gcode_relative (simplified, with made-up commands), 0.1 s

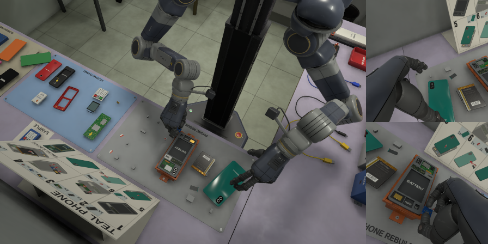R 394 -26 48, -1 14 -99, 100 -1 -1, 5, tips 18 32 106, 18 60 108, 7 44 69, -10 42 61, -22 40 55. L 454 230 165, 0 -40 -91, -100 1 0, 96, tips 15 12 123, 23 -106 124, 6 -106 125, -10 -40 66, -22 -39 60. Base. Camera 774 166 880, -44 -21 -87, -50 86 5

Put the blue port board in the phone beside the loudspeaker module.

T1 G91 G1 X2.1 Y10.2 Z-3.7 A-0.2 B0.0 C-0.1 S1.9
T2 G91 G1 X0.0 Y0.3 Z-0.1
